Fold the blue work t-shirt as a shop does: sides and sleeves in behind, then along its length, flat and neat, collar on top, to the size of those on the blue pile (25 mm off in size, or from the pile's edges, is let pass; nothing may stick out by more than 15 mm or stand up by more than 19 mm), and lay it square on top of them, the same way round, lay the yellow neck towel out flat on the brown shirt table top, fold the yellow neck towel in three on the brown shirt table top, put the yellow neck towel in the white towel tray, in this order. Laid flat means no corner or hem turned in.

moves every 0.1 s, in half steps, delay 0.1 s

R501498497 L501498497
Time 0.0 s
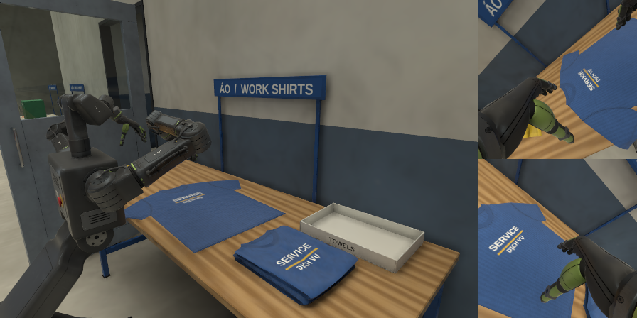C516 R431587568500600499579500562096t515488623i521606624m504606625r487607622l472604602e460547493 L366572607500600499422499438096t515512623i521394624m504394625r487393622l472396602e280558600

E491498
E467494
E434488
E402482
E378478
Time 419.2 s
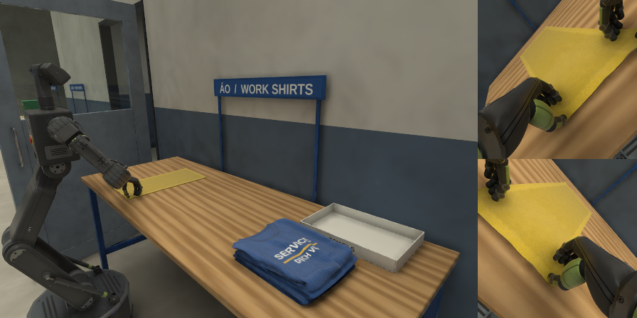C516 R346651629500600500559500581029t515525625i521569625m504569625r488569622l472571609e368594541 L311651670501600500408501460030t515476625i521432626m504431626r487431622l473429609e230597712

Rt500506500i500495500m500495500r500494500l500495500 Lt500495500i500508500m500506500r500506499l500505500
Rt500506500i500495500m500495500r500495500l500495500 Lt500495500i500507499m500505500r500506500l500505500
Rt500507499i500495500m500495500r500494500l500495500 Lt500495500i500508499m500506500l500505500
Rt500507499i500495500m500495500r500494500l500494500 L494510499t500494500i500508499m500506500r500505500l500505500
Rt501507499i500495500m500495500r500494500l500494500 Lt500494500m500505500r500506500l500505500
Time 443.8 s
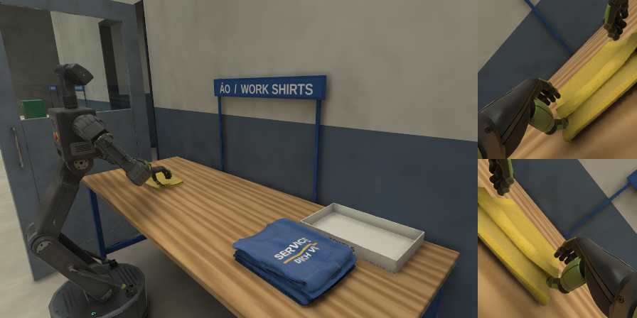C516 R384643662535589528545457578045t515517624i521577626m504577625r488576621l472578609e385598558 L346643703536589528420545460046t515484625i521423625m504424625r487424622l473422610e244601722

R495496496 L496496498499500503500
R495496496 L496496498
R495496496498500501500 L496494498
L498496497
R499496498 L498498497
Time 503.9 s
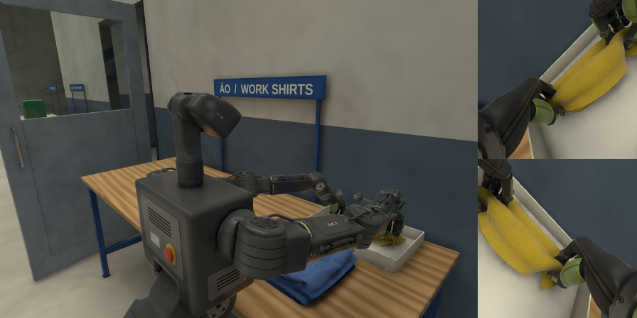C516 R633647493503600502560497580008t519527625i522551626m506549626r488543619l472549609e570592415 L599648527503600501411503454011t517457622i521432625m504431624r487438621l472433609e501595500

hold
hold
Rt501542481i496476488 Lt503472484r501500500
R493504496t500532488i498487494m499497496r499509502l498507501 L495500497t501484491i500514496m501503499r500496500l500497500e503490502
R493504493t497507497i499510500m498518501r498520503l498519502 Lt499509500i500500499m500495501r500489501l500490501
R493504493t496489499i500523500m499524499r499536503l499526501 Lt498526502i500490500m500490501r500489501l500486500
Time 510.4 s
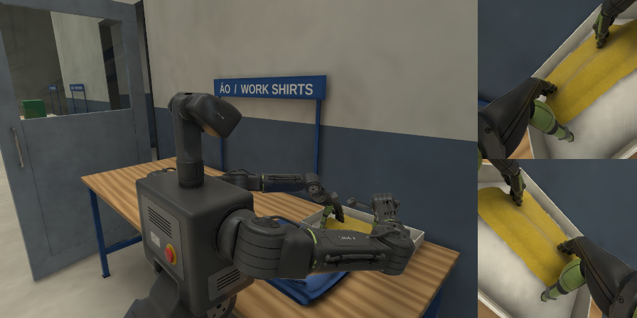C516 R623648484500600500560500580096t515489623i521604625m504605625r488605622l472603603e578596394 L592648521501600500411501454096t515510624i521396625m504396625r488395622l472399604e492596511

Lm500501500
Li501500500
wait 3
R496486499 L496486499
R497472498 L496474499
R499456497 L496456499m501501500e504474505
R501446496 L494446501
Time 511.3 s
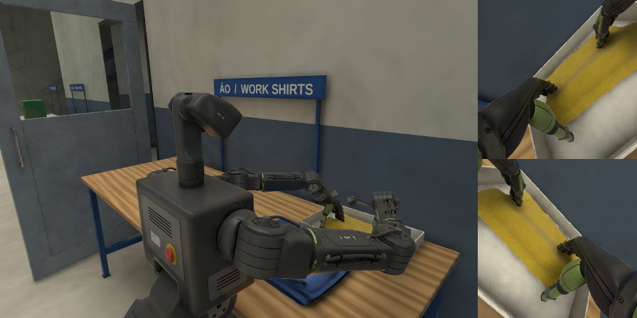C516 R623645483500600500560500580096t515489623i521604625m504605625r488605622l472603603e578595393 L592646521501600500411500454096t515510624i522396625m504396625r488395622l472399604e492595512

R502446494500498500500 L491446506500502500500i499500500m500499500
R506456487501496498500 L487456513501504498500
R520464473502494497500 L477464528502508497500
R533472457502492497500 L465472542504510498500
R542478446502490497500 L458478554504510498500
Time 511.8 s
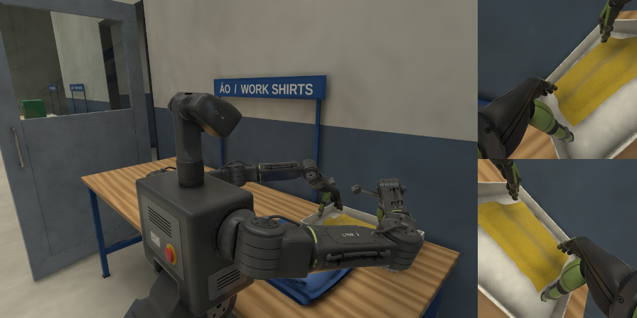C516 R626634480501600501558498581096t515489623i521604625m504604625r488605622l472603603e580590390 L590634524502600501410502457096t515510624i521396625m504396625r488395622l472399604e489589516

R547482440502490497500 L454482556502510497500
R547488440502492497500 L451490556502510497500
R541494445502492497500 L453494553502510497500e454502530
R538498446502492497500 L456498552502508497500e459498526
R536498445501492498500 L455498550501508498500
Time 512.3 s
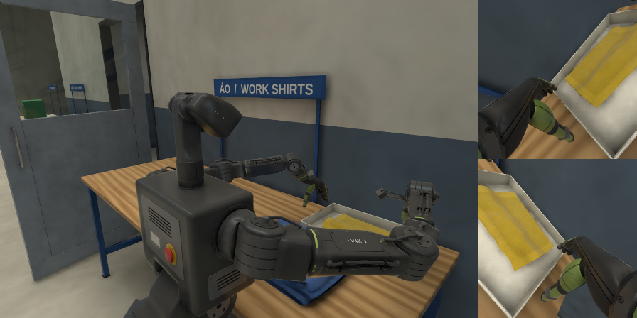C516 R638630465504600503551495586096t515489623i521604625m504604625r488605622l472603603e582590381 L578631539505600503406505466096t515510624i521396625m504396625r488395622l472399604e476589526

R533500443499494497500 L455498550501508498500
R530500443499492497500 L457500548503508499500
R531500442501492498500e500496481 L454502549503508499500
R530500440501492498500 L454502549501508498500
R527502444501494498500 L456504545501506498500
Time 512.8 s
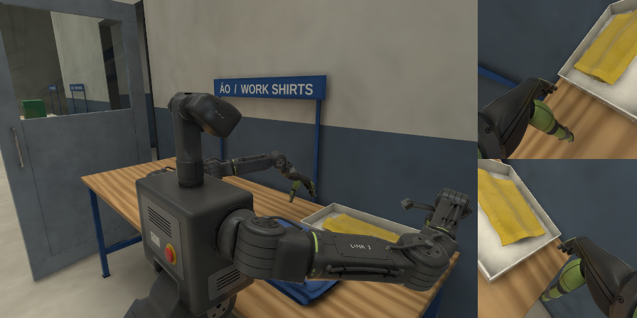C516 R648631450506600505544493590096t515489623i521604625m504604625r488605622l472603603e582590374 L567631553506600505404507473096t515510624i521396625m504396625r488395622l472399604e465590532

R521504454501494498500 L460502539501506498500
R514502464 L470502528
R509500475499498497500 L481502518500502500500
R503500488500498500500 L489500510
hold
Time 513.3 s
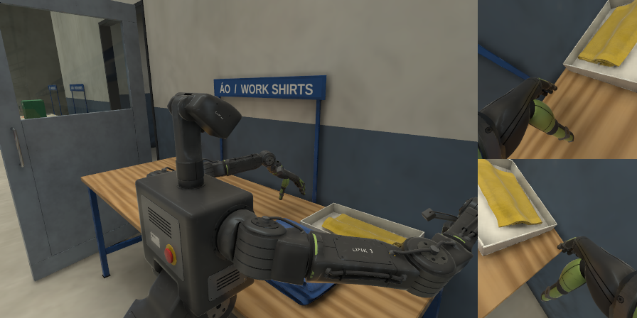C516 R654632439507600505540492591096t515489623i521604625m504604625r488605622l472603603e582590370 L558632562507600505403508478096t515510624i521396625m504396625r488395622l472399604e458592534

hold
hold
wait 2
R498496499 L499498497
L501498498
R497496501
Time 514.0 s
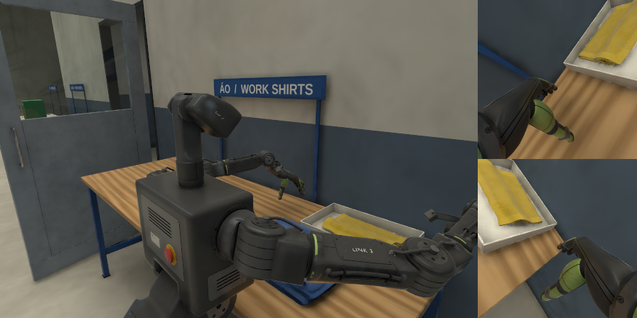C516 R654632438506600505539492592096t515489623i521604625m504604625r488605622l472603603e582590371 L558632563507600505403508478096t515510624i521396625m504396625r488395622l472399604e458592534

hold
hold
hold
R495496508t500516501i500488500m500487500r500488500l500491504 L503496492t500485501i500514501m500512500r500512500l500510505
R491496518500502500500 L510496485500498500500
R486496529500504500500t500513500i500489499m500488500r500488500l500490505 L521496475500496500500i500511500m500512500r500512500l500511504
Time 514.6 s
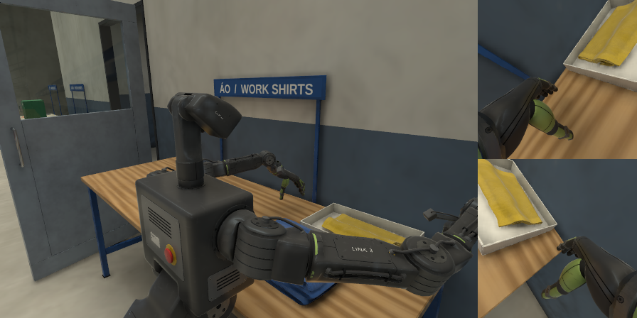C516 R654632440506600506540492592084t515497625i521596626m504597625r488598622l472597606e582590371 L559632562507600505403508478084t515502625i521404626m504402626r488402622l472404607e458592534

R480494537500506500500t500510500i500489500m500488500r500488500l500494502 L530496469499494502500t500491500i500509500m500512500r500512500l500505501e530488491
R475494548499506502500t500510500i500493501m500495500r500491500l500495501 L537494462499494502500t500496500i500501500m500502500r500506500e537486488
R474494555499506502500t500505500i500495500m500496500r500497500l500496500 L539494459500492500500t501482499i500508500m500505500r500506500l499501499e540494486
R473496556499506502500t500510500i500495500m500498500r500498500 L540496457497492501500t500497500i500502500m500504500l499499499
R474496555500508500500t501520497i500489499m500494499l500499500 L540496457497492501500l499498499
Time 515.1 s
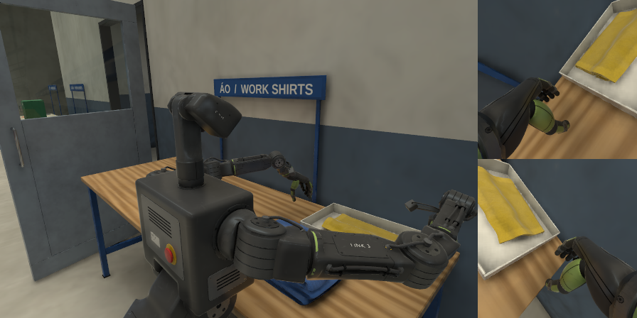C516 R649631452506600504545494589057t515512624i521584625m504585625r488585622l473586609e582590376 L568632553506600505404507472055t516485625i521416626m504413626r488415622l473417611e466590532

R471496555500508500500t500498500i500499500m500498500 L537496458499492502500i501500500l500498499
R471496555499506502500t500491500i500503500 L537498458500492500500l499497499
R472496553499506502500 L539498459500492500500
R472496553499508502500 L539498459497492501500
R469500554499508502500i500501500e494490542 L540498457497492501500
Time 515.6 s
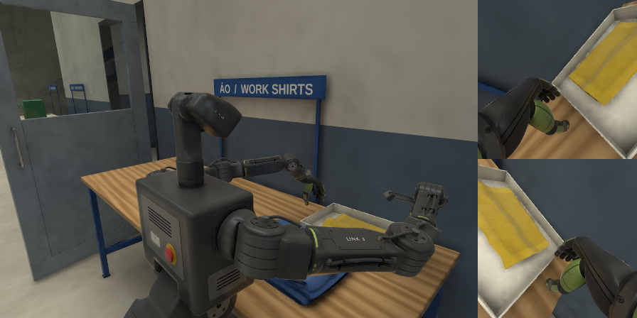C516 R642631467504600503551495586055t515512624i521582625m504583625r488584622l473585609e581589384 L580631541505600504407506465057t515489625i521417626m504417626r488417622l473418611e476589526

R468504556499508502500 L540502457499492502500
R469508558499508502500 L541510455499492502500
R469516558499508502500 L540518457498492503500
R470522550499508502500 L532524461498492503500
R475526538498508503500 L525526469499492502500
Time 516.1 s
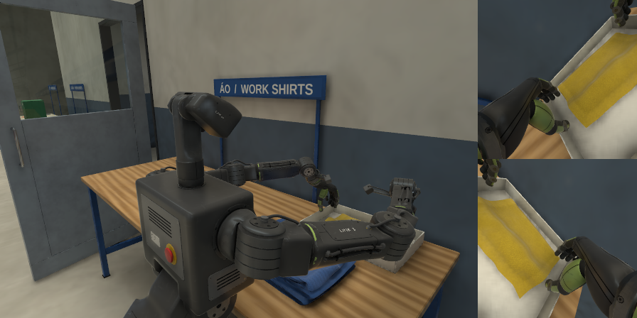C516 R634634483503600502557497582057t515511624i521583625m504583625r488584622l473585609e579588396 L591634530502600502410502457057t515489625i521417626m504417626r488417622l473418611e489589516

R482530524498506503500 L516532479497494501500
R487532513 L509534487
R492528504499500502500 L502530494499500502500
R494522501 L498522496
R496512499 L497512501
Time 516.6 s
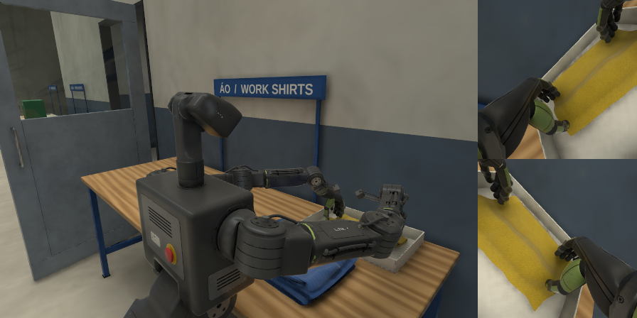C516 R631643488500600500560500580057t515511624i521583625m504583625r488584622l473585609e576592404 L595643526500600500411500454057t515489625i521417626m504417626r488417622l473418611e496592509

R498506499 L498506499
R497504501 L497506498
R496508499 L496510499
R497510498 L496510499
R497512498 L497510498
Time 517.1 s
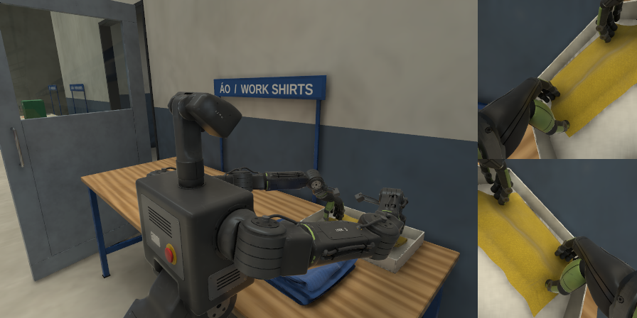C516 R631646488500600500560500580057t515511624i521583625m504583625r488584622l473585609e575593405 L595646526500600500411500454057t515489625i521417626m504417626r488417622l473418611e496593508

R496508499 L497508498
R496504499 L496506499
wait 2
Rt500500501 Li499501499
Lt500501499
hold
R497500498 Lm500499500
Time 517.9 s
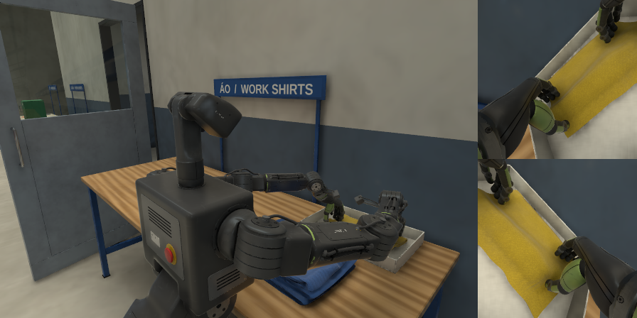C516 R631647488500600500560500580057t515511625i521583625m504583625r488584622l473585609e574594405 L595648526500600500411500455057t515489624i521417625m504417625r488417622l473418611e496595507

R497500498499500502500 L497502501499500502500
R498500499
Rt500499499 L497500498499500502500
R497500498t500501499i500498500m500499500r500494500l500494500 L495500497
R493500496t500507499i500495500m500497500r500493500 L493502496t499500501i500500501
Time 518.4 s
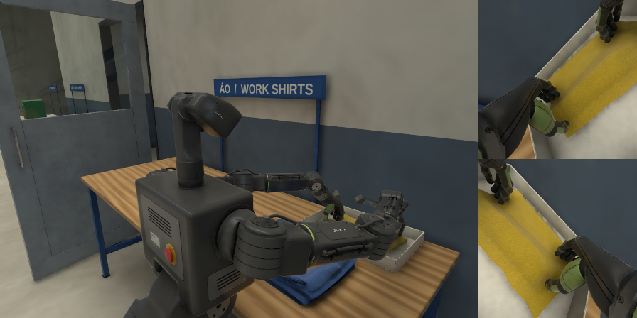C516 R631648488499600500560501580057t515511625i521583625m504583625r488583622l473585609e574594406 L595648526500600500411499455057t515489624i521417625m504417625r488417622l473418611e497594506

R492500495i500495500r500494500l500495500 L490502493
R490498493t500505500m500497500r500496500l500497500 L487500491e490498512
R488498492i500497500m500497500r500496500l500496500 L483502489i501501500
R487498491r500496500l500496500 L483502489t500499500i501500500r500504500l499495498
R487498491m500498500 L485502490t501495500i500502500m500502500l499501498
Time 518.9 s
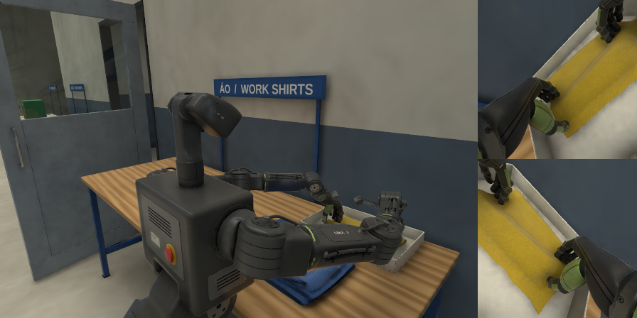C516 R629648486499600500560501580046t515517624i521578625m504579625r488575622l473576610e575595403 L593648524500600500411500455058t514489625i521417626m504416625r488417622l473418611e494594509

R488498492i500498500m500498500r500498500l500498500 L485502490t501490499i500504500m500503500r500504500
R492498495r500498500l500498500 L488502492
Rm500498500 L492500495t500495500i500504500m500504500r500503500l500502499
R497500498r500498500 Lt500499500i500504500m500504500r500504500l500503500
Ri500498500l500499500 L494502498r500504500l500504500
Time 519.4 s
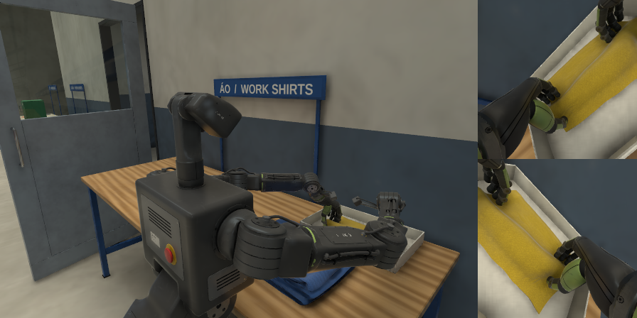C516 R627648485499600500560501580044t515517624i521576625m504577625r488572622l473573610e577595399 L591648522500600500411500455046t515480624i521419626m504419625r488422622l472421609e492595512

R497498498 Lm500503500r500504500l500504500
Rm500499500
Rm500499500r500499500l500499500 Lt500501500
Lr500501500
R497498498m500499500 L494500498
R495498497 L492500497
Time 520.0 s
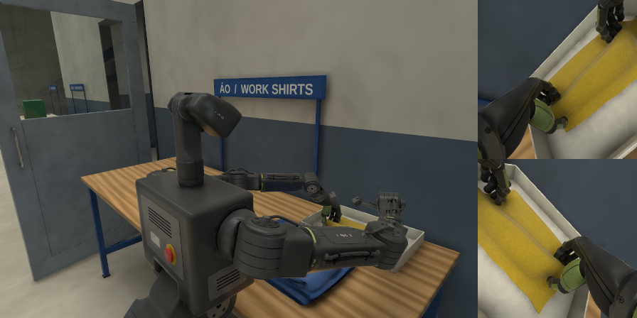C516 R627648485499600500560501580043t515517624i521575625m504576625r488570622l472572610e577596399 L591649522500600500411500455045t515481624i521421626m504421625r488427622l472425609e492595512

R493498496 L490502493
R490498493e505494496 L485502490
R488498492r500499500 L482500488
R488498492 L482500488
R488500492 L482502488
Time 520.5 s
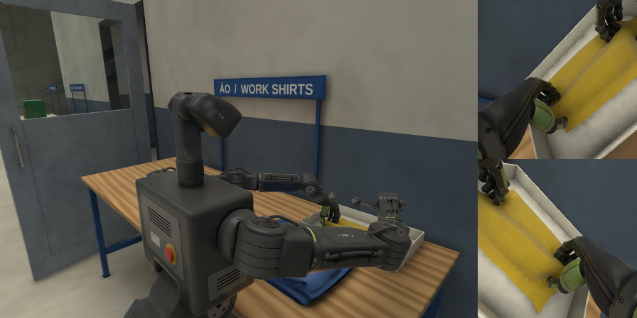C516 R626648484499600500560501580043t515517624i521575625m504576625r488570622l472572610e578595396 L589648520500600500411500455045t515482624i521421626m504421625r488427622l472425609e489595515

R488498492 L482502488
R488498492 L482500488
R488498492 L482500488
R490498493 L483502489
R490498493 L485502490
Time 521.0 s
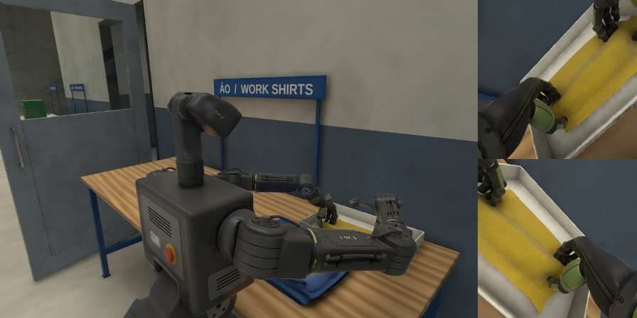C516 R623648482499600500560501580043t515517624i521575625m504576625r488570622l472572610e578595393 L585648517500600500411500455045t515482624i521421626m504422625r488427622l472425609e486596517

R492498495 L487500491
L490500493
R497494498 L495498497
R497490498 L496492499
R497482498 L496484499
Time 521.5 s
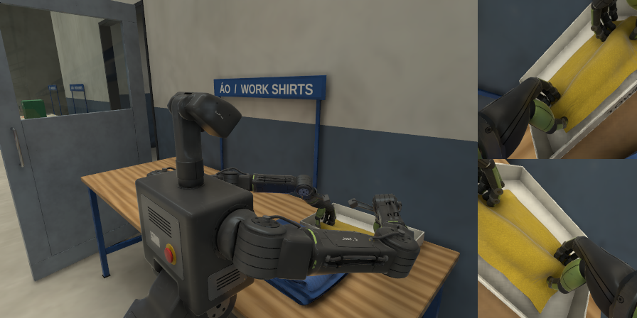C516 R622648481499600499560501580043t515517624i521575625m504576625r488570622l472572610e579595391 L583648516500600500411499455045t515482624i521421626m504422625r488427622l472425609e484597519

R497476498501500498500m500499500 L497478498501500498500m500501500
R492472497501502498500i500499500l500499500 L497474498501498498500r500501500l500501500
R489472495501504498500t500501500 L497472498501496498500m500501500
R488474492501506498500t500494500i500508500m500508500r500512500l501511500 L498472496500494500500t500506500i500497500m500496500r500491500l500491500e504480501
R485476490500506500500 L496474495500494500500t500508500i500495500m500494500r500489500l501491500
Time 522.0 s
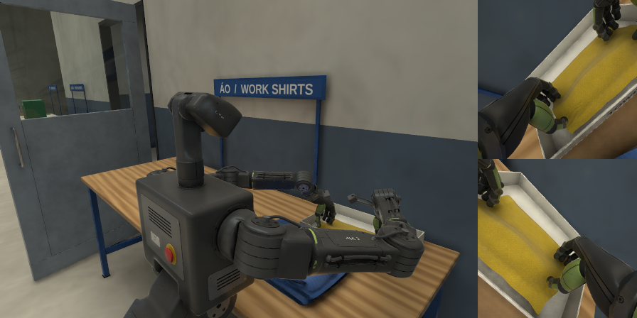C516 R621642480500600500561500579042t515517624i521574625m504575625r488569622l472571610e580593389 L582643515500600500412500453044t515482624i521422626m504423625r488428622l472426609e484595520

R482478491498504499500t500494500r500512500 L496476492500496500500m500495500
R482482491500504500500l500505499 L493480493500496500500r500496500l500496500
R485488490500504500500i500501500 L494486494
R490490493 L496490495500498500500
R492494497
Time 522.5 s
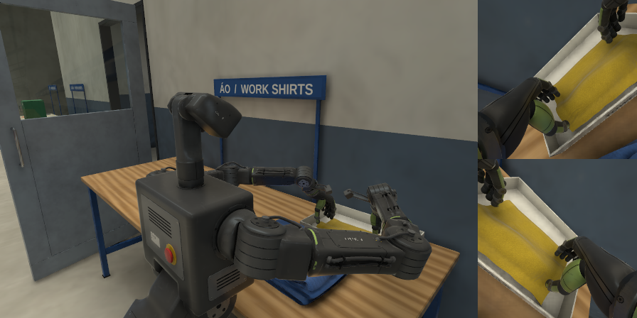C516 R618638477500600500565500576056t515511624i521582625m504583625r488583622l473584609e581592385 L582638514500600500414500450057t515489624i521417626m504417625r488417622l473415609e484591520

hold
hold
hold
Lt504498501i500496500m500499500
Lt528484499i501481497m500488502r500495500l500499500
Lt550460487i503462489m500463499r499483499l498494498
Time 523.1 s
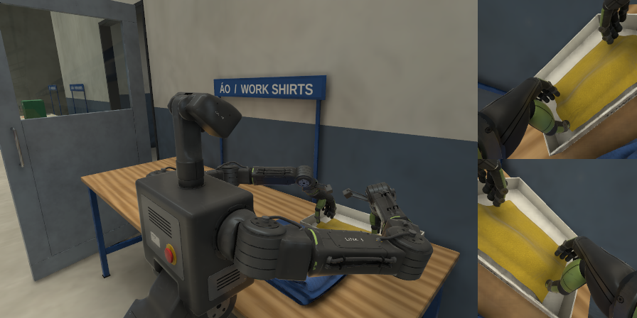C516 R617637477500600500565500576057t515511624i521583625m504583625r488584622l473585609e581592384 L582638514500600500414500449058t518488625i521415626m504417625r488417622l472415609e484591520

Lt550438469i504454480m500443486r497464494l494483493
Lt521429456i504465481m501450480r495449480l490469482
Lt491443461i503479484r496458478l490471479
Lt483468478i502489489m500489491l494481484
Lt487487492i501493493m500493493r499492492
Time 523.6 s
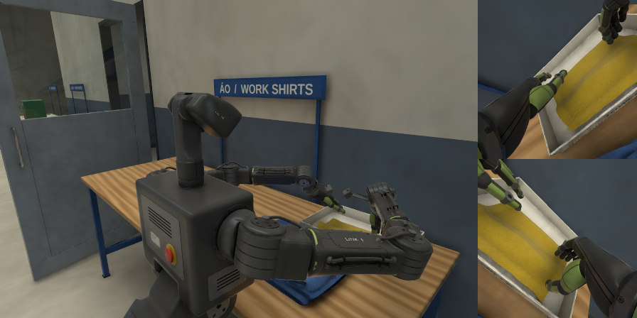C516 R617637477500600500565500576057t515511624i521583625m504583625r488584622l473585609e581592384 L582638514500600500414500449032t565404579i526362602m505353608r483360603l462382591e484591520

Lt494496498i500496496m500494494r500497497l499497497
Rt505502501i500504500m500501500 Ll499499498
Rt529516499i501519497m500512502r500504500l499501500 Ll500500499
Rt550540487i503538489m500532500r499517500l497508498 Lt500499499
Rt549562469i504546480m500551490r496543490l493520492 Ll500501501
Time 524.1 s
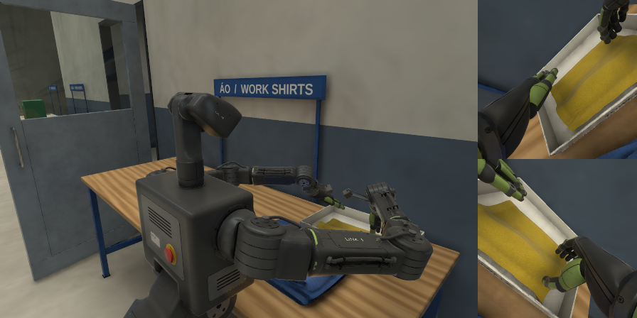C516 R617637477500600500565500576059t533519625i522594624m504590627r488586622l472586609e581592384 L582638514500600500414500449030t556397575i527356597m504347602r483355598l460379587e484591520

Rt521571456i504537479m500550481r496550481l490528485 Ll499498497
Rt491557461m500537478r496539478l491526482 Lt499500500
Rt484532478i501509492r498519485 Lt500500501
Rt488512492i501506494m501508492r499508492
Rt494504498l499505495 Ll500498497
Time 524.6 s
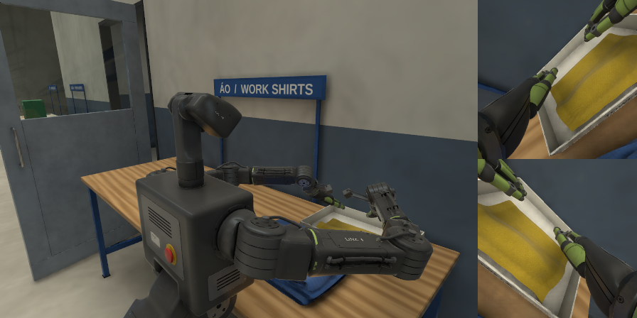C516 R617637477500600500565500576029t560601576i526640601m504651604r483642600l461619590e581592384 L582638514500600500414500449030t556396574i527356597m504347602r483355598l460379588e484591520

R497500498 L497500498t499500500
R494508494i500501499m500501499 L496508495
R490518489l500501498 L494518491
R487528484 L492528487
R484534480 L488534485
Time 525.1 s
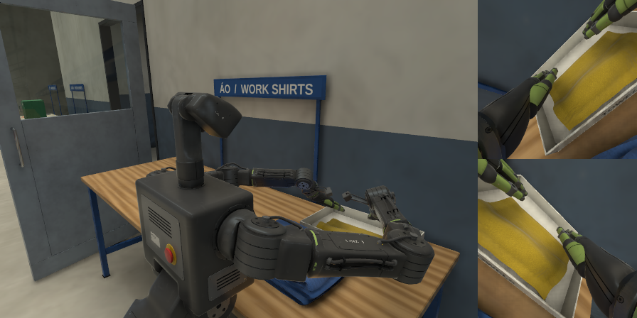C516 R616640475500600500565500576030t556603575i527644597m505653602r482645598l460623586e581593383 L581641512500600500414500449030t555396574i527356597m504347602r483355598l461380588e484592520

R484536480e499512480 L489536483
R485530483l499502498 L490532486
R490520486 L493522488
R493514493 L494514494
R497506498l500501498 L497508498
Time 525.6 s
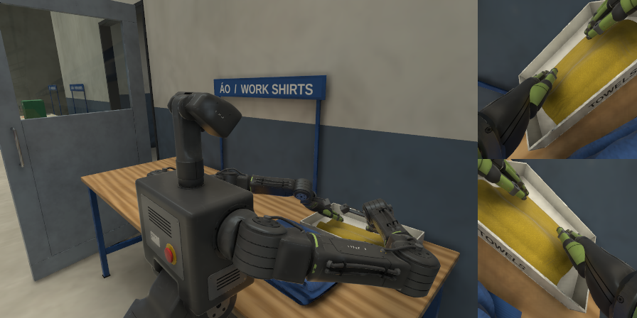C516 R613649471500600500565500576030t556603575i527644597m505653602r482645598l460623585e581596377 L579649509500600500414500449030t555396574i527356597m504347602r483355598l461380588e483597519

R496506499 L498506499
R496510499l500499500 L497510501
R496514499l500499501 L496514499
R497514498 L496516499
R498510499 L496512499
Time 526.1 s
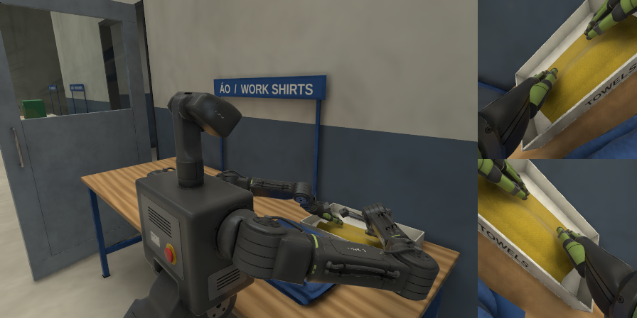C516 R612652471500600500565500576030t556603575i527644597m505653602r482645598l460623585e580598377 L579653509500600500414500449030t555396574i527356597m504347602r483355598l461380588e483599519

R498506499 L497508498
R497504501
hold
Lm500501501r500500499
L497500501
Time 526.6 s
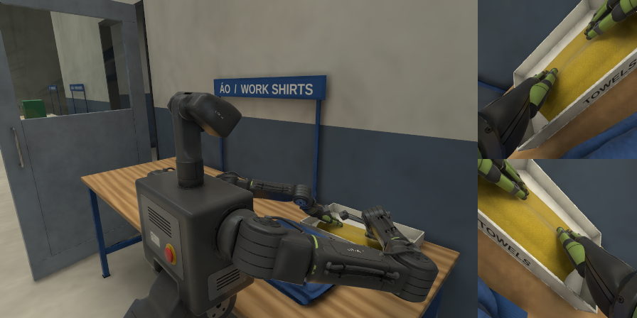C516 R612654471500600500565500576030t556603575i527644597m504654602r482645598l460623585e580599377 L579654508500600500414500449030t555396574i527356597m504346601r483355598l461379588e483600519

Lm500501502r499500500
Lr500500501
Lm500502502r500500501
L497500501m500501500
Lm500501500
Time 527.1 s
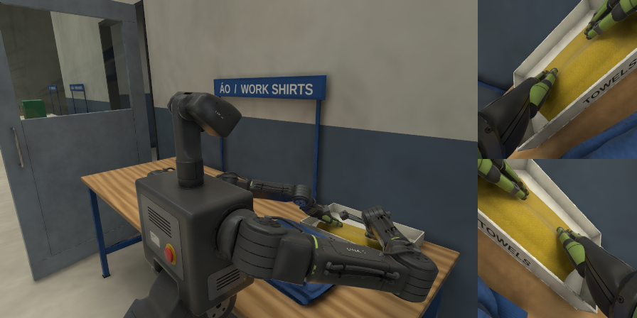C516 R612654471500600500565500576030t556603575i527644597m504654602r482645598l460623585e580599377 L579655508501600500414501449030t555396574i527356597m504346601r482355597l461379588e482600519

Lm500502502
hold
Lm500503503
Lm500503503r500500499
hold
R497500501 L497500501m500502503l500501500
R497502501 L497502501r500501500
Ll499498497
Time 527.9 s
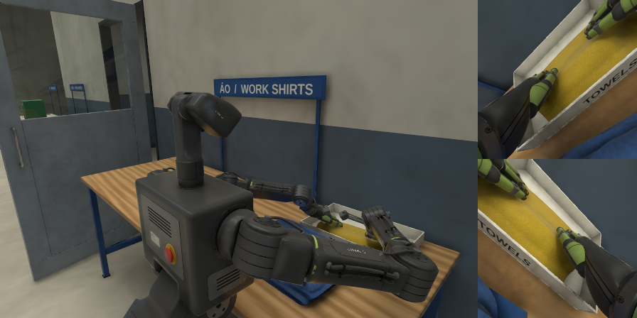C516 R612654471500600500565500576030t556603575i527644597m504654602r482645598l460623585e580599377 L579655509501600500414501449030t555396574i527356597m504347601r483357600l461380589e482601519

R502498501 L501502503r500500499l499496495
R504498505 L502502504r499496494
R506498506 L504502505r499495492
R507498507m500499501 L506502509r499495492
R509498508 L508500510r500499495
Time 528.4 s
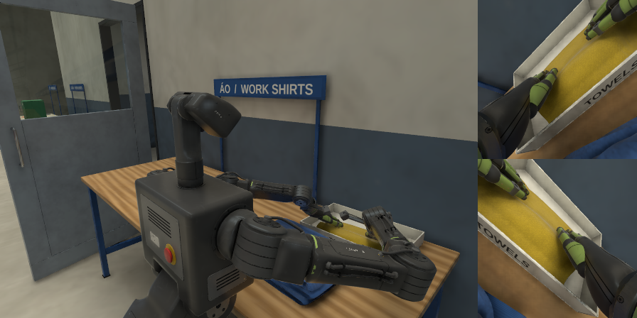C516 R613655471500600500565500576030t556603575i527644597m505654601r482645598l460623585e580599378 L580655509501600501414501449030t555396574i527356597m504347602r482356600l461380589e483601518

R509498508 L508500510r500498494
R507498507 L509500508r500498494
R507498507 L509500508r500499500
R509498508m499500501 L507500507r500498500
R509498508 L506500509r500500502
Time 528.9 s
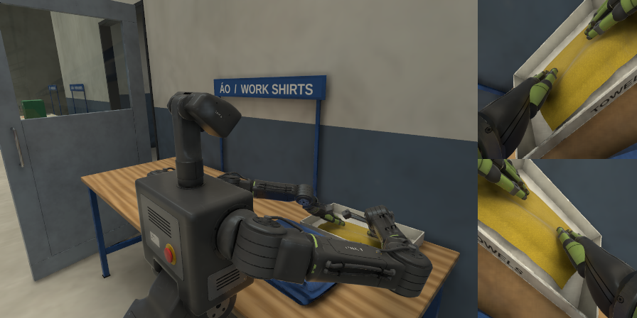C516 R616655474500600500564500576030t556603575i527644597m505653602r482645598l460623585e580599381 L582655512501600501414501449030t555396574i527356597m504347602r482353592l461380589e485600517

R506498506 L506500509r500502504
R504498505 L504500505m500502503
Rm500499500 L502500501
R499498502 Lr500500499
Rm500500499 L499500502m500502502
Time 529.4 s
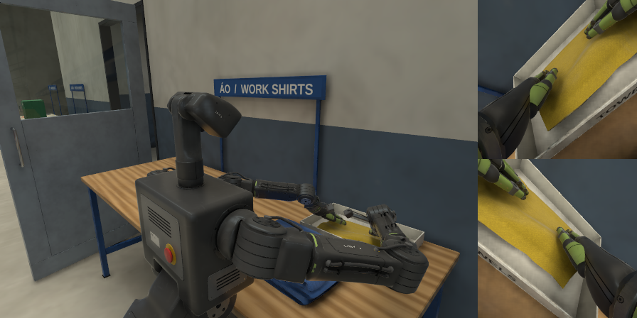C516 R618654475501600500565500576030t556603575i527644597m504653603r482645598l460623585e579599384 L584655513501600501414501449030t555396574i527356597m504346602r482354597l460380588e486600516

Rm500499499 Lm500503503
Rm500500499 Lm500503502
Rm500500498 Lr500499498
R498500499m500500497 L499500502r500499497
R500500500 L501500503
